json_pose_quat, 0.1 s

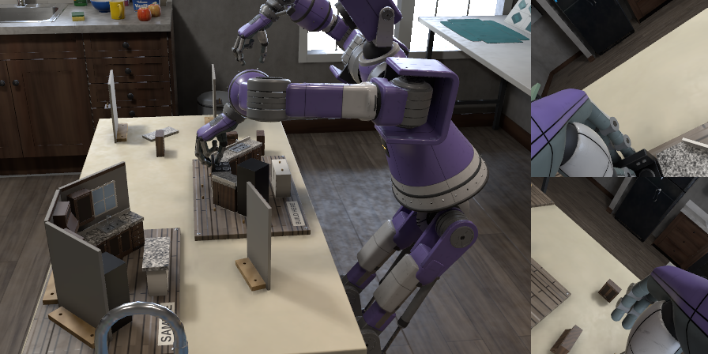R 349 -432 291, 0 0 -100, 98 17 0, 46, tips 15 16 124, 24 77 126, 7 76 125, -10 40 66. L 494 -83 113, 1 2 -100, -99 -13 -1, 7, tips 16 -32 124, 26 -53 125, 7 -56 125, -10 -43 56. Base. Camera 539 1471 831, -11 -89 -44, -99 12 1
{"right": {"position": [0.349, -0.432, 0.291], "rotation": [0.000, -0.643, -0.766, 0.000], "gripper": 0.046, "thumb": [0.015, 0.016, 0.124], "index": [0.024, 0.077, 0.126], "middle": [0.007, 0.076, 0.125], "ring": [-0.010, 0.040, 0.066]}, "left": {"position": [0.494, -0.083, 0.113], "rotation": [0.010, -0.752, 0.659, 0.003], "gripper": 0.007, "thumb": [0.016, -0.032, 0.124], "index": [0.026, -0.053, 0.125], "middle": [0.007, -0.056, 0.125], "ring": [-0.010, -0.043, 0.056]}, "base": [0.000, 0.000, 0.000]}

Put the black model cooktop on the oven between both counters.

{"right": {"position": [0.366, -0.458, 0.292], "rotation": [0.000, -0.653, -0.757, 0.000], "gripper": 0.033, "thumb": [0.015, 0.023, 0.124], "index": [0.024, 0.071, 0.126], "middle": [0.007, 0.071, 0.125]}, "left": {"position": [0.494, -0.083, 0.125], "gripper": 0.015, "thumb": [0.017, -0.027, 0.124], "index": [0.026, -0.060, 0.125], "middle": [0.007, -0.063, 0.125], "ring": [-0.010, -0.042, 0.058]}}
